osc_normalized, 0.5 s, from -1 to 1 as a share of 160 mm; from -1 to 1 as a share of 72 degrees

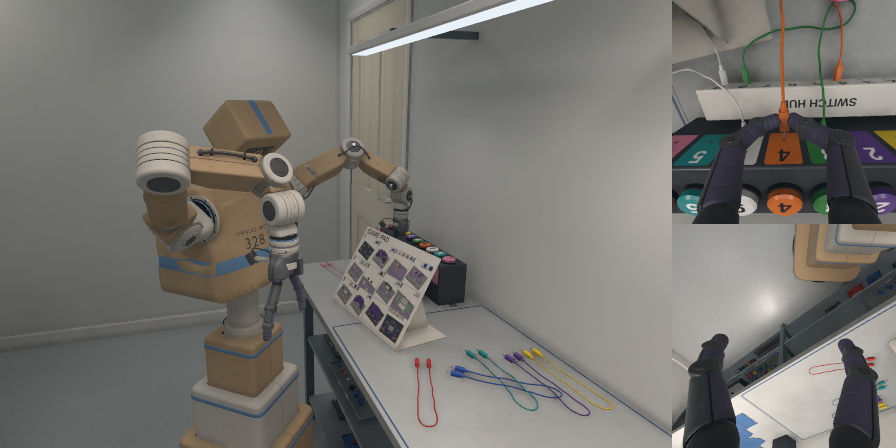R 339 -319 270, 0 0 -100, 0 100 0, 126, tips 0 -74 146, 0 74 147. L 339 584 135, 0 -2 -100, -64 77 -1, 4, tips 0 11 143, 0 -10 143. Base. Camera 777 -1081 699, -38 89 -25, 92 39 0

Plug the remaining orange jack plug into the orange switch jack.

[-0.001, 0.002, 0.001, 0.000, 0.000, 0.000, -1.00, 0.000, 0.000, 0.000, 0.000, 0.000, 0.000, 0.092, 0.053, -0.160, 0.012, 0.006, -0.003, 1.00, 0.000, 0.000, 0.000, 0.000, 0.000, 0.000, 0.000, 0.000, 0.000]
